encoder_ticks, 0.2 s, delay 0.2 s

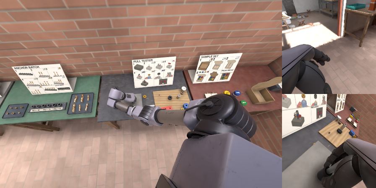R joints 29 -3 42 -27 -100 142, 461 -328 893, 1 0 -100, -73 -68 0, 18, tips 13 31 124, 22 65 125, 5 63 125, -12 58 122, -30 59 110. L joints -39 9 134 144 87 -52, 230 327 981, 50 12 -86, 35 -94 7, 96, tips 15 12 123, 26 -105 124, 5 -106 125, -16 -106 122, -40 -102 103. Torso joints 655. Base. Head -59 63. Camera 192 -54 1748, 23 -39 -89, -86 -51 0
2379,2010,2530,1745,910,3661,18,13,31,124,22,65,125,5,63,125,-12,58,122,-30,59,110,1606,2150,3573,3691,3034,1452,96,15,12,123,26,-105,124,5,-106,125,-16,-106,122,-40,-102,103,655,0,0,2048,1376,2767

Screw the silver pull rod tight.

2488,2040,2362,1897,897,3883,5,14,30,124,22,65,125,5,63,124,-12,58,122,-31,58,110,1607,2150,3574,3691,3035,1451,96,15,12,123,26,-105,124,5,-106,125,-16,-106,122,-40,-102,103,655,0,0,2048,1376,2767
